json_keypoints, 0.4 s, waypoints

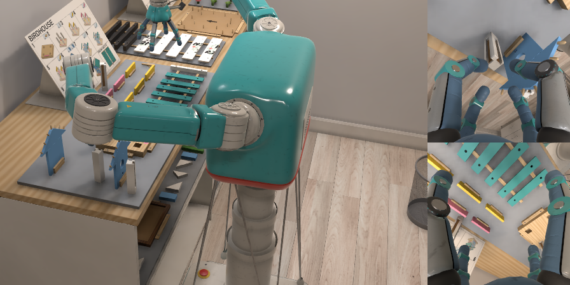R 428 -310 245, 0 1 -100, 0 100 1, 126, tips 0 -73 123, 72 0 123, 0 72 123, -72 0 123. L 440 192 164, -16 2 -99, -9 -100 -1, 40, tips 0 26 123, 26 0 123, 0 -27 123, -27 0 123. Base. Camera -192 1414 1083, 19 -80 -57, -97 -26 4
{"right": {"points": [428.4, -311.1, 365.0, 428.3, -382.9, 244.2, 428.6, -236.8, 245.7], "thumb": [0.0, -72.6, 123.2], "index": [72.5, 0.0, 123.2], "middle": [0.0, 72.5, 123.2], "ring": [-72.4, 0.0, 123.3]}, "left": {"points": [459.4, 189.8, 282.4, 437.5, 162.7, 163.8, 443.0, 222.2, 164.2], "thumb": [0.0, 26.5, 123.0], "index": [26.4, 0.0, 123.2], "middle": [0.0, -26.6, 123.3], "ring": [-26.7, 0.0, 123.3]}, "base": [0.0, 0.0, 0.000]}

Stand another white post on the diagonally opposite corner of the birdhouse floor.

{"right": {"points": [428.5, -311.1, 364.9, 428.4, -383.0, 244.2, 428.7, -236.9, 245.6], "thumb": [0.0, -72.5, 123.2], "index": [72.3, 0.0, 123.3], "middle": [0.0, 72.3, 123.3], "ring": [-72.3, 0.0, 123.3]}, "left": {"points": [459.1, 195.0, 271.5, 434.6, 168.3, 153.3, 443.3, 227.4, 153.2], "index": [26.5, 0.0, 123.2], "middle": [0.0, -26.4, 123.3], "ring": [-26.5, 0.0, 123.3]}}
